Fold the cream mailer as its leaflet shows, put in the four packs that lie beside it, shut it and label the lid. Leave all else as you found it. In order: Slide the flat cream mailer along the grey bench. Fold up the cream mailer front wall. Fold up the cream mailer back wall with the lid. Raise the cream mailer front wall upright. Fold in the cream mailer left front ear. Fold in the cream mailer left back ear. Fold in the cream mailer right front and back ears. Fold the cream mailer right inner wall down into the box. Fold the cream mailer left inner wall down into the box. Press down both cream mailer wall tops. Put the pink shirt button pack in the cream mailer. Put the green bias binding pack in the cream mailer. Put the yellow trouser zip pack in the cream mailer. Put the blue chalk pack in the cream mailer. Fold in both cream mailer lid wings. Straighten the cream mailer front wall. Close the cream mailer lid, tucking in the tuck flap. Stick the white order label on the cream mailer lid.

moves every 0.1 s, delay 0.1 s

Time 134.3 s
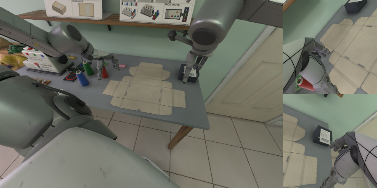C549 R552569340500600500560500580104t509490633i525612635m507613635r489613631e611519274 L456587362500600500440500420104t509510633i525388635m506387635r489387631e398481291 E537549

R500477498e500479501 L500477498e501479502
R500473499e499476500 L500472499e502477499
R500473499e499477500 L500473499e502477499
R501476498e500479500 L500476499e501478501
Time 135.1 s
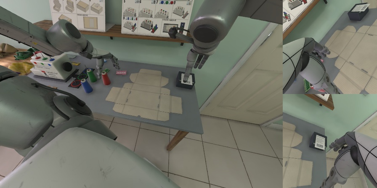C549 R552568340500600500560500580104t509490633i525612635m507613635r489613631e611518274 L456585362500600500440500420104t509510633i525388635m506387635r489387631e398481290 E537549

R500479498e500480501 L500478498e500480503
R500479498e500480501 L500478498e500479503
R500478498e500480501 L500478498e500479504
R500476499e499478501 L501477499e501478503
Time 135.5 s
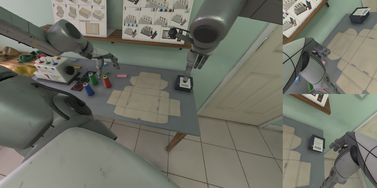C549 R552568340500600500560500580104t509490633i525612635m507613635r489613631e611518274 L456585362500600500440500420104t509510633i525388635m506387635r489387631e398481290 E537549

R500477499e499479501 L500477499e501479503
R500478498e500480501 L500478498e500479502
R500479498e500480501 L500478498e500480503
R501479498e500480501 L500479498e500480504
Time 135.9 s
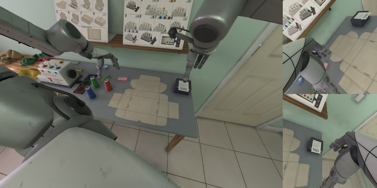C549 R552568340500600500560500580104t509490633i525612635m507613635r489613631e611517274 L456585362500600500440500420104t509510633i525388635m506387635r489387631e398480290 E537549

R501479498e500480501 L500479499e500480504
R500482498e500482501 L500481499e499481506
R500486499e500485502 L500486498e499484508
R500492499 L500492498e499491506
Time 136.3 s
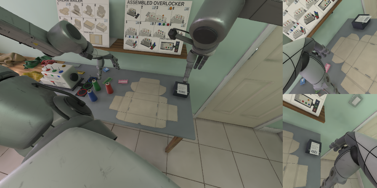C549 R552569340500600500560500580104t509490633i525612635m507613635r489613631e611519274 L456586362500600500440500420104t509510633i525388635m506387635r489387631e398481291 E537549

hold
hold
hold
hold
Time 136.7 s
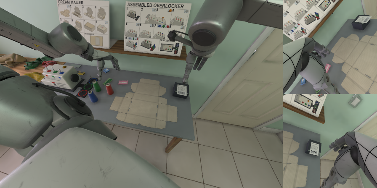C549 R552569340500600500560500580104t509490633i525612635m507613635r489613631e611518274 L456587362500600500440500420104t509510633i525388635m506387635r489387631e397481292 E537549

hold
E490499
E465497
E431494
E400491
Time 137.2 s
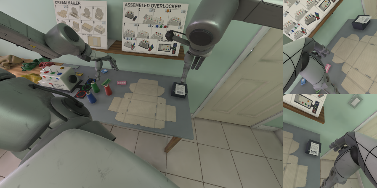C549 R548569342500600500557500582104t509490633i525612635m507613635r489613631e609518279 L451587360500600500443500418104t509510633i525388635m506387635r489387631e395481288 E535549

E385490
E390490
E415493
hold
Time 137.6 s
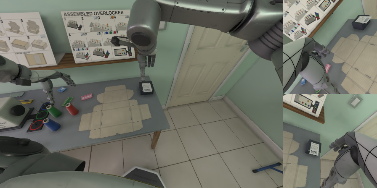C546 R491570351500600500512500599104t509490633i525612635m507613635r489613631e575519323 L397588322500600500488500401104t509510633i525388635m506387635r489387631e381482232 E507546

hold
hold
hold
hold
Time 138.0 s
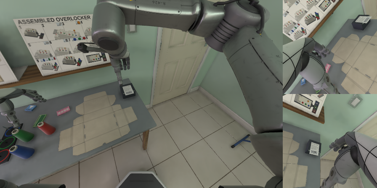C546 R477570349500600500500500600104t509490633i525612635m507613635r489613631e563519332 L387588309500600500500500400104t509510633i525388635m506387635r489387631e382482217 E500546

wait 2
B499500502
B497502512
B493506527
B489509543
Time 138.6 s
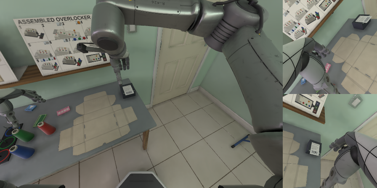C546 R476571348500600500500500600104t509490633i525612635m507613635r489613631e563519331 L387588308500600500500500400104t509510633i525388635m506387635r489387631e382482216 E500546

B485511556
B482513566
B480514572
B480514573
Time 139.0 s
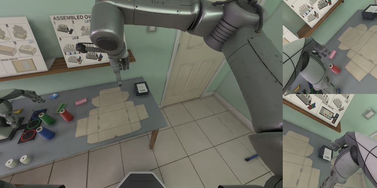C546 R476570348500600500500500600104t509490633i525612635m507613635r489613631e563519331 L387588308500600500500500400104t509510633i525388635m506387635r489387631e382482216 E500546

B481513570
B483512563
R503500500 B486510553
B490507539
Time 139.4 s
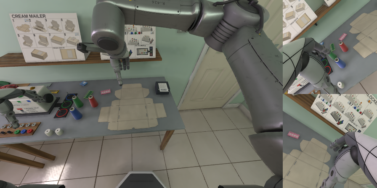C546 R477570349500600500500500600104t509490633i525612635m507613635r489613631e562519333 L387588309500600500500500400104t509510633i525388635m506387635r489387631e382482215 E500546

B494504523
hold
hold
hold
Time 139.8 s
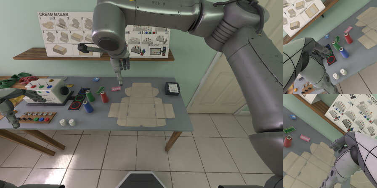C546 R477570349501600500500500600104t509490633i525612635m507613635r489613631e564519333 L387588309500600500500500400104t509510633i525388635m506387635r489387631e383482218 E500546

hold
hold
hold
hold
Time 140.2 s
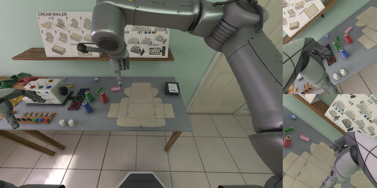C546 R476571348500600500500500600104t509490633i525612635m507613635r489613631e563519332 L387588308500600500500500400104t509510633i525388635m506387635r489387631e382482217 E500546

hold
hold
Lt501489503i500494498m500497500
Lt506461505i502481491m500485498r499493498
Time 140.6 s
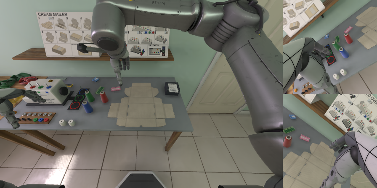C546 R476571348500600500500500600104t509490633i525612635m507613635r489613631e563519332 L387588309500600500500500400104t509510633i525388635m506387635r489387631e382482217 E500546

Lt513425495i503466479m499471492r497481493
Lt519403470i503467476m498460483r494465481
Lt516422463i503474477m498464479r494468480
Lr496483488
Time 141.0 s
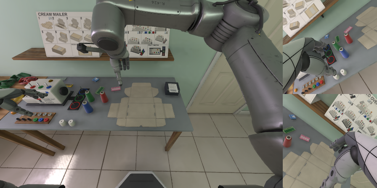C546 R476570348500600500500500600104t509490633i525612635m507613635r489613631e563519332 L387588309500600500500500400066t520439631i528357617m506358628r486367624e382482217 E500546

Li501494493m500490490r498490490
Li500499499
Li500499499
Rt501510503i500507497m500503500 Li500500499
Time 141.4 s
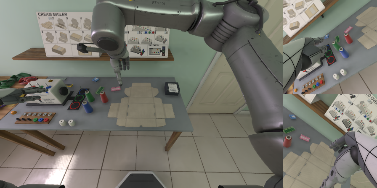C546 R476571348500600500500500600104t509490633i525612635m507613635r489613631e563519332 L387588309500600500500500400039t530396601i529346606m505335611r481345607e382482217 E500546

Rt506539505i502519491m500515498r499507498 Li500499498
Rt513576495i503533480m499529492r497519493 Li500500499
Rt519597470i503530478m498539483r494535481
Rt516578463i502524479m498536479r494532480
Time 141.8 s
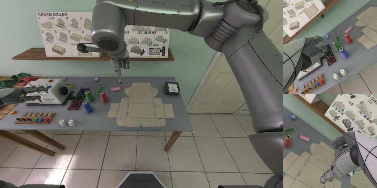C546 R476571348500600500500500600077t517543636i527638621m506635631r487626627e563519332 L387588309500600500500500400039t530395601i529345604m505334610r481344605e382482217 E500546

Rm499522484r496517488
Ri501507492m500510490r498510490
Ri500501499
Ri500500499m500502498
